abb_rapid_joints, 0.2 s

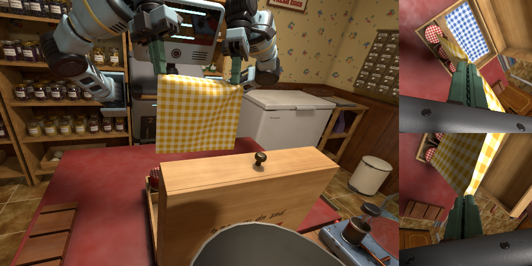R joints 158 21 -70 75 -83 110 -74, 530 -109 385, 41 11 -90, 64 67 38, 1. L joints 157 23 -71 80 -82 107 -71, 529 102 365, 42 -12 -90, 64 -66 39, 2. Torso joints 313. Base. Camera 1010 -186 468, -83 34 -45, 33 94 11
T_ROB_R: MoveAbsJ [157.9,21.1,-69.8,74.8,-82.8,110.1,-74.4], vmax, fine, tool0;
T_ROB_R: g_MoveTo 1.4;
T_ROB_L: MoveAbsJ [156.7,22.7,-71.3,79.5,-81.8,106.9,-71.5], vmax, fine, tool0;
T_ROB_L: g_MoveTo 1.7;
Set_torso [313.4];
Set_base [0.0,0.0,0.0];

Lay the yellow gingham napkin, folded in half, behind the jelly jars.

T_ROB_R: MoveAbsJ [157.6,20.8,-70.0,73.9,-83.4,109.8,-75.2], vmax, fine, tool0;
T_ROB_R: g_MoveTo 0.0;
T_ROB_L: MoveAbsJ [156.5,22.4,-71.6,78.5,-82.3,106.6,-72.4], vmax, fine, tool0;
T_ROB_L: g_MoveTo 0.0;
Set_base [-0.1,0.2,0.0];
